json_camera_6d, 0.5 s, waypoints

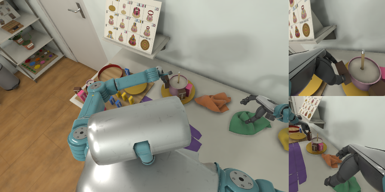R 452 69 730, -31 47 83, 15 -83 53, 81, tips 15 -2 124, 21 95 126, 4 95 125. L 128 -115 1044, 49 42 76, 19 80 -57, 27, tips 15 -18 124, 15 -74 125, 6 -45 63. Base. Camera 990, -12 -55 -83
{"right": {"position": [0.452, 0.069, 0.730], "rotation": [-0.939, -0.287, -0.188, 0.148, -0.834, 0.531], "gripper": 0.081, "thumb": [0.015, -0.002, 0.124], "index": [0.021, 0.095, 0.126], "middle": [0.004, 0.095, 0.125]}, "left": {"position": [0.128, -0.115, 1.044], "rotation": [0.850, -0.423, -0.315, 0.188, 0.801, -0.569], "gripper": 0.027, "thumb": [0.015, -0.018, 0.124], "index": [0.015, -0.074, 0.125], "middle": [0.006, -0.045, 0.063]}, "base": [0.000, 0.000, 0.000]}

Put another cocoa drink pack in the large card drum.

{"right": {"position": [0.452, 0.069, 0.730], "rotation": [-0.939, -0.287, -0.188, 0.148, -0.834, 0.531], "gripper": 0.082, "thumb": [0.015, -0.002, 0.124], "index": [0.021, 0.095, 0.126], "middle": [0.004, 0.095, 0.125]}, "left": {"position": [0.138, -0.076, 1.103], "rotation": [0.850, -0.423, -0.316, 0.187, 0.801, -0.569], "gripper": 0.011, "thumb": [0.016, -0.038, 0.120], "index": [0.017, -0.054, 0.121], "middle": [0.006, -0.045, 0.063]}, "base": [0.000, 0.000, 0.000]}
